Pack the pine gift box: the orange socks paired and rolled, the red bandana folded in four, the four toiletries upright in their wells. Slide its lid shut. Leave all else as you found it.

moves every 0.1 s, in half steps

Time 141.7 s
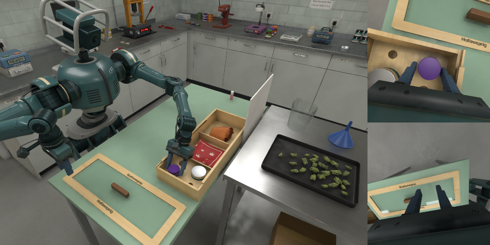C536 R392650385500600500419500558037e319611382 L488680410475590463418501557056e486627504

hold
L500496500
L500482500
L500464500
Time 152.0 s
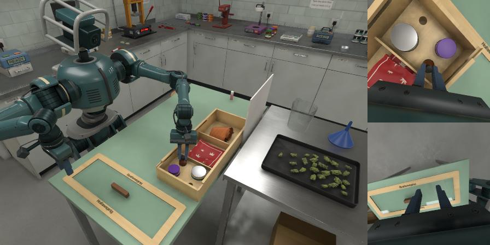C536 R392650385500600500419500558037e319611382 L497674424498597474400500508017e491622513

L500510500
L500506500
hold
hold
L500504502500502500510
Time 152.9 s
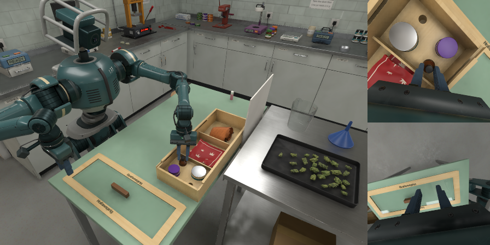C536 R392650385500600500419500558037e319611382 L497675424498597474400500509025e491623513

L500472500
L500448500500498500500
L503428504
L515430525496494501500
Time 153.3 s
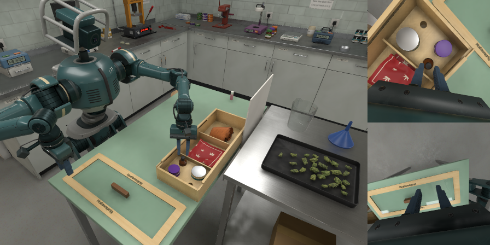C536 R392650385500600500419500558037e319611382 L497665424498597474400500508025e491618513

L535452560492484500500
L553476589489476498500
L559494600489472496500
L560502604487472497500
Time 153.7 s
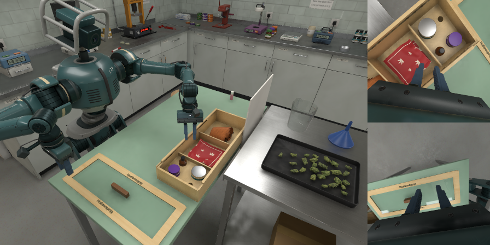C536 R392649385500600500419500558037e319611382 L507658442504594467400502492025e497617534

L561504606487472499500
L563504608487472499500
L563504606487472499500
L563504606489472496500
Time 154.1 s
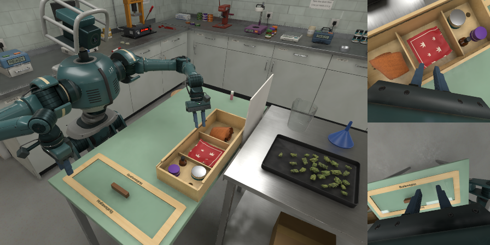C536 R392650385500600500419500558037e319611382 L520659465514590459404502471025e496619560

L563504606489472496500e472494604
L563504608489472496500
L563502608489472496500
L563502608489474496500
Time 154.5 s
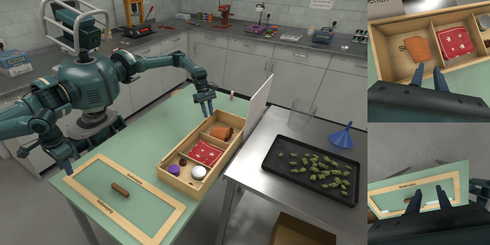C536 R392649385500600500419500558037e319611382 L533660489526586456413502451025e489619582

L563504608491476494500
L563504609491476494500
L563504609491474494500
L563502609493474493500
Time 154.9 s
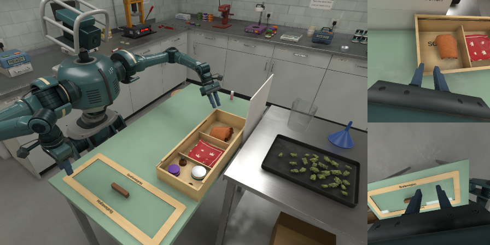C536 R392649385500600500419500558037e319611382 L546660513539581456424501435025e478618596

L563502608493476493500
L563504609493476493500
L563504609494476491500
L563502609494478491500
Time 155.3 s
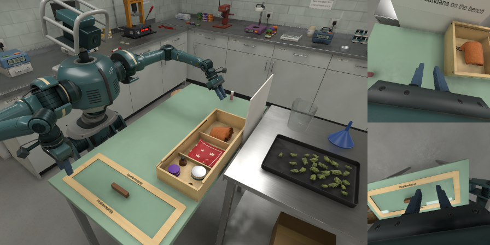C536 R392650385500600500419500558037e319611382 L560661537551576460437501422025e471616603

L563502609493478493500
L564502611492476491500
L562504612494476491500
L558508604494478491500
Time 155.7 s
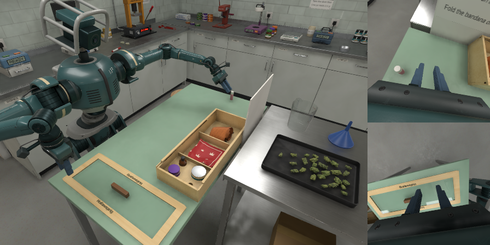C536 R392650385500600500419500558037e319611382 L573662562561571465451500413025e468616605

L552518593494478491500
L541526571496480493500
L525530544499484494500
L512524520499490496500
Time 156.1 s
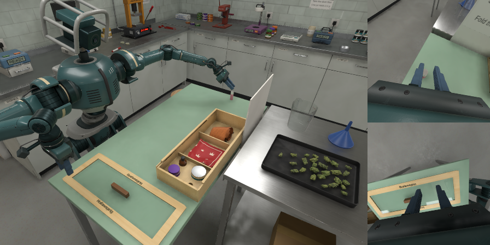C536 R392649385500600500419500558037e319611382 L581666578570566472464499407025e470617604

hold
hold
hold
L500500500
L500500500500500500518
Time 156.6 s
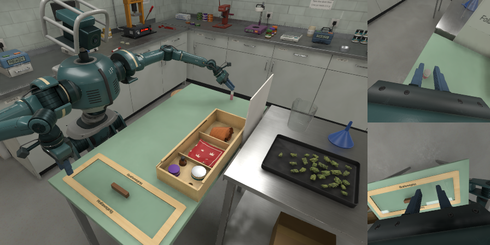C536 R392650385500600500419500558037e319611382 L582668579571566474466499406025e470617604

hold
hold
hold
L498502500
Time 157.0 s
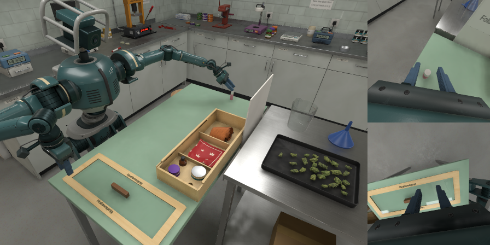C536 R392650385500600500419500558037e319611382 L582668579571566474466499406043e470617604

L496512501
L494522499
L496532499
L498538500
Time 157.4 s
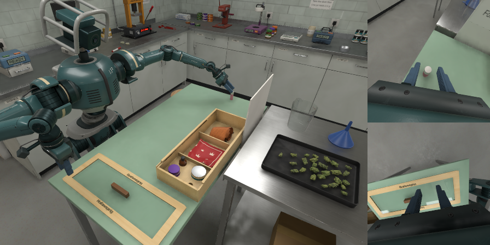C536 R392650385500600500419500558037e319611382 L581672579571566474466499406043e470618604

L500534500500498500500
L500526500
L500514500
hold
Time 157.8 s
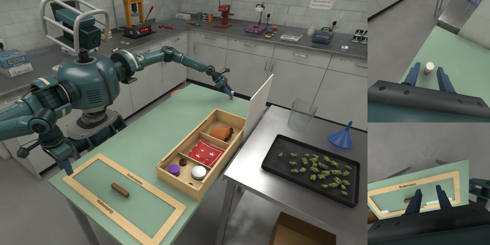C536 R392650385500600500419500558037e319611382 L581678579571566474466499406043e471619603

hold
hold
L500500500500500500467
hold
hold
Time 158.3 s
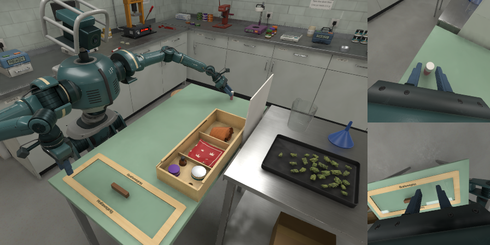C536 R392650385500600500419500558037e319611382 L581678579571566474466499406031e471619603

hold
hold
hold
hold
hold
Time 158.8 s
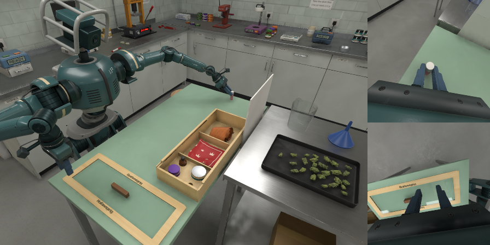C536 R392650385500600500419500558037e319611382 L581678579571566474466499406018e471619603

L500482500
L500460498
L496436493500502500500
L492420479500506500500
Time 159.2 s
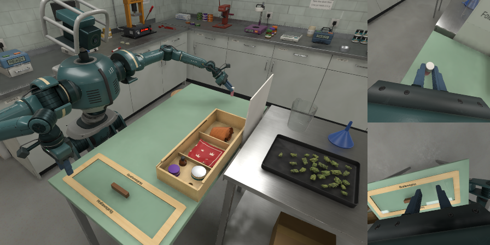C536 R392650385500600500419500558037e319611382 L580668578571566474465499406018e470617604

L483418457500510500500
L472424432500514500500
L464442414500518500500
L457462403498520500500
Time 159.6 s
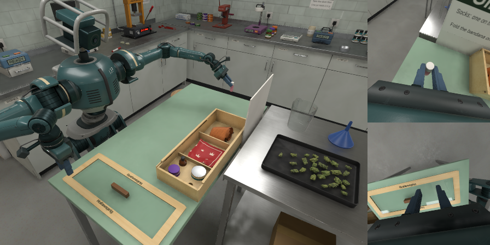C536 R392650385500600500419500558037e319611382 L574653562567566466455500411018e467615607

L454480395498518500500
L453494393500518500500
L453502391500518500500
L453500391498518500500
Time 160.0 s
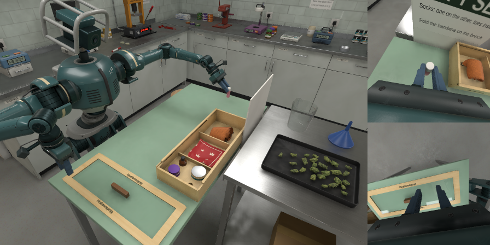C536 R392650385500600500419500558037e319611382 L565652538562565457444500417018e468615606

L453500393498518500500e523504481
L453500393500518500500e528504478
L453500393500516500500e533506471
L452500394500516500500e534510466
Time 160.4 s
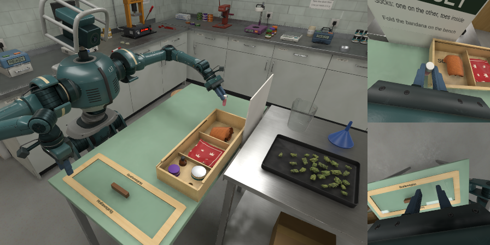C536 R392650385500600500419500558037e319610382 L555652515556565450434499425018e474616600

L452500394500518500500e537508462
L452500394500518500500
L453498393500518500500
L452500394500518500500
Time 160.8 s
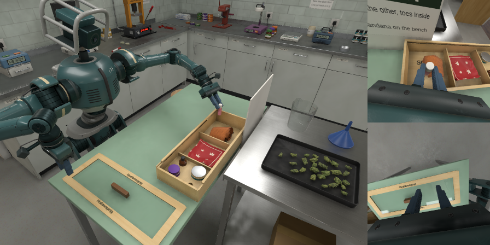C536 R392649385500600500419500558037e319611382 L545651491549566443424500435018e483619591

L452500396498516500500
L452500396498516500500
L453500393500518500500e536506425
L453500393500518500500e533500422
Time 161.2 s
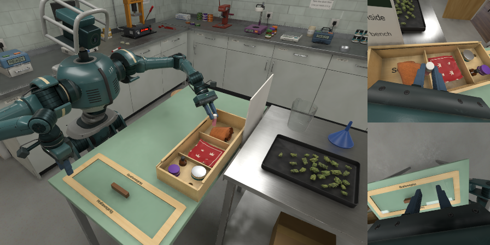C536 R392650385500600500419500558037e319611382 L535652467541565437416499445018e491621576

L452498396500516500500e528502419
L452498396500516500500
L452500396500516498500
L452500396500516498500
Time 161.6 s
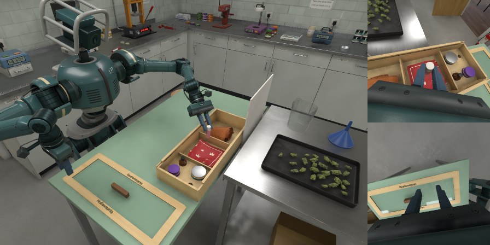C536 R392649385500600500419500558037e319611382 L525651444534565432410500456018e496622558

L452500396498516500500
L452498396498518500500
L452500396500518500500
L452498396500516498500e488496404
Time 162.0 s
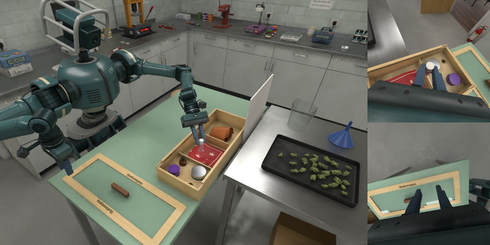C536 R392649385500600499419500558037e319611382 L515651421524565428405499468018e497624537

L452500398500516498500e482492404
L455502401500516500500
L459516412498514500500
L467530429498512500500
